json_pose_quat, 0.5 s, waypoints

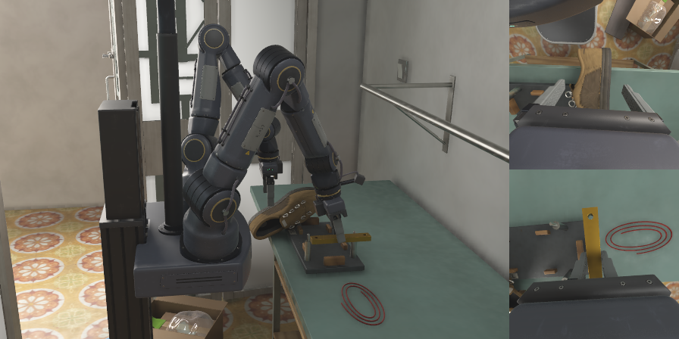R 411 -110 909, 26 0 -97, 0 -100 0, 26. L 273 217 914, 2 1 -100, 5 100 1, 110. Base. Camera -24 -1472 1535, 14 94 -30, 99 -15 0
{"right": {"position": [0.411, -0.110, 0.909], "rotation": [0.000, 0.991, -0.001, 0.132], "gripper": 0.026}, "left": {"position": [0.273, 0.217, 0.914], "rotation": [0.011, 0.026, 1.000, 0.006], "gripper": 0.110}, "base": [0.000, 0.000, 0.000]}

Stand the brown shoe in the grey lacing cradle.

{"right": {"position": [0.411, -0.110, 0.911], "rotation": [0.001, 0.991, -0.001, 0.133], "gripper": 0.017}, "left": {"position": [0.268, 0.221, 0.820], "rotation": [0.010, 0.009, 1.000, 0.006]}}
